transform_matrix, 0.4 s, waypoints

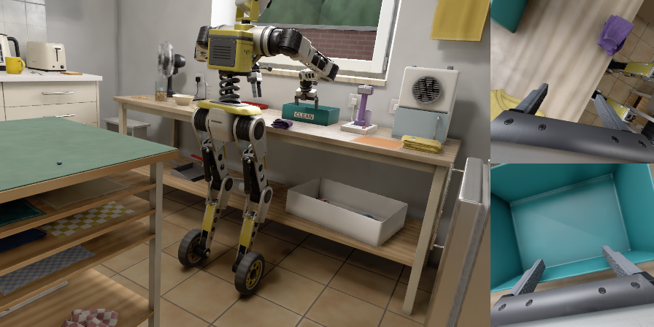R 595 -102 855, 37 0 -93, 1 -100 0, 108. L 366 104 921, 0 -24 -97, -96 -26 6, 88. Base. Camera -1410 -961 1121, 82 51 -28, 55 -83 8
right matrix: 0.931 0.012 0.365 0.595 0.013 -1.000 0.000 -0.102 0.365 0.005 -0.931 0.855; gripper: 0.108
left matrix: 0.272 -0.962 0.003 0.366 -0.933 -0.265 -0.243 0.104 0.235 0.064 -0.970 0.921; gripper: 0.088
base: 0.000 0.000 0.000

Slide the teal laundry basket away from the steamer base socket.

right matrix: 0.962 0.011 0.273 0.546 0.013 -1.000 -0.003 -0.102 0.273 0.007 -0.962 0.853
